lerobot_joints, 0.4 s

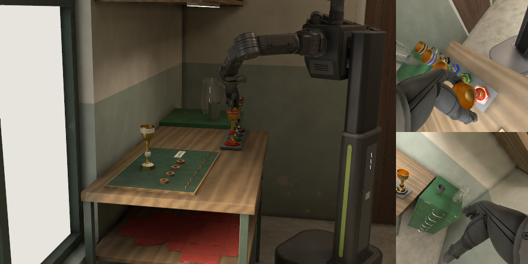R joints 146 88 -127 122 -91 70 -159, 441 -339 1185, 0 0 -100, 97 26 0, 81, tips 13 -10 103, 18 89 104, 3 90 105, -11 90 102, -24 88 86. L joints 94 74 -118 117 89 -53 -31, 390 300 941, -11 33 -94, -30 89 35, 64, tips 13 -1 105, 20 -78 106, 5 -78 105, -8 -34 54, -18 -33 47. Torso joints 803. Base. Camera -1011 2184 1394, 63 -74 -23, -76 -65 1
{"right_j1.pos": 145.7, "right_j2.pos": 87.9, "right_j3.pos": -126.9, "right_j4.pos": 122.4, "right_j5.pos": -91.1, "right_j6.pos": 70.0, "right_j7.pos": -158.8, "right_grip.pos": 100, "right_thumb_x.pos": 12.6, "right_thumb_y.pos": -10.4, "right_thumb_z.pos": 103.3, "right_index_x.pos": 17.7, "right_index_y.pos": 89.0, "right_index_z.pos": 104.3, "right_middle_x.pos": 3.3, "right_middle_y.pos": 89.6, "right_middle_z.pos": 105.3, "right_ring_x.pos": -10.5, "right_ring_y.pos": 89.9, "right_ring_z.pos": 102.2, "right_little_x.pos": -23.7, "right_little_y.pos": 87.8, "right_little_z.pos": 85.8, "left_j1.pos": 94.1, "left_j2.pos": 74.0, "left_j3.pos": -118.5, "left_j4.pos": 116.6, "left_j5.pos": 88.5, "left_j6.pos": -53.2, "left_j7.pos": -31.2, "left_grip.pos": 80, "left_thumb_x.pos": 12.7, "left_thumb_y.pos": -1.1, "left_thumb_z.pos": 104.7, "left_index_x.pos": 19.7, "left_index_y.pos": -77.6, "left_index_z.pos": 105.5, "left_middle_x.pos": 4.9, "left_middle_y.pos": -78.2, "left_middle_z.pos": 105.4, "left_ring_x.pos": -8.4, "left_ring_y.pos": -33.8, "left_ring_z.pos": 53.5, "left_little_x.pos": -18.1, "left_little_y.pos": -33.1, "left_little_z.pos": 47.5, "t1.pos": 802.9, "forward.pos": 0.0, "left.pos": 0.0, "turn_left.pos": 0.0}

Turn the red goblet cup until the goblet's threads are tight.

{"right_j1.pos": 145.7, "right_j2.pos": 87.8, "right_j3.pos": -126.9, "right_j4.pos": 122.4, "right_j5.pos": -91.1, "right_j6.pos": 70.0, "right_j7.pos": -158.8, "right_grip.pos": 100, "right_thumb_x.pos": 12.5, "right_thumb_y.pos": -10.3, "right_thumb_z.pos": 103.3, "right_index_x.pos": 17.8, "right_index_y.pos": 89.0, "right_index_z.pos": 104.3, "right_middle_x.pos": 3.3, "right_middle_y.pos": 89.6, "right_middle_z.pos": 105.3, "right_ring_x.pos": -10.6, "right_ring_y.pos": 89.9, "right_ring_z.pos": 102.2, "right_little_x.pos": -23.7, "right_little_y.pos": 87.8, "right_little_z.pos": 85.8, "left_j1.pos": 93.0, "left_j2.pos": 76.8, "left_j3.pos": -118.4, "left_j4.pos": 123.0, "left_j5.pos": 65.8, "left_j6.pos": -54.1, "left_j7.pos": 35.0, "left_grip.pos": 68, "left_thumb_x.pos": 12.7, "left_thumb_y.pos": -5.1, "left_thumb_z.pos": 104.7, "left_index_x.pos": 19.7, "left_index_y.pos": -73.6, "left_index_z.pos": 105.5, "left_middle_x.pos": 4.9, "left_middle_y.pos": -72.2, "left_middle_z.pos": 105.4, "left_ring_x.pos": -8.4, "left_ring_y.pos": -33.8, "left_ring_z.pos": 54.9, "left_little_x.pos": -18.1, "left_little_y.pos": -33.1, "left_little_z.pos": 50.5, "t1.pos": 802.8, "forward.pos": 0.0, "left.pos": 0.1, "turn_left.pos": 0.0}
